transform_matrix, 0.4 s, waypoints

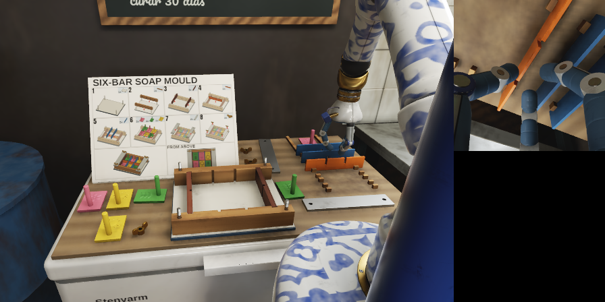R 565 -129 936, 0 0 -100, 100 0 0, 26, tips 0 -21 147, 18 10 147, -18 10 146. Base. Camera -184 301 1336, 88 -11 -46, -12 -99 1
matrix: -0.004 1.000 -0.005 0.565 1.000 0.004 0.004 -0.129 0.004 -0.005 -1.000 0.936; gripper: 0.026; thumb: 0.000 -0.021 0.147; index: 0.018 0.010 0.147; middle: -0.018 0.010 0.146
base: 0.000 0.000 0.000

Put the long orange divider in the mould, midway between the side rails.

matrix: -0.003 1.000 0.004 0.564 1.000 0.003 0.002 -0.128 0.002 0.004 -1.000 0.913; thumb: 0.000 -0.019 0.147; index: 0.017 0.010 0.147; middle: -0.017 0.010 0.147
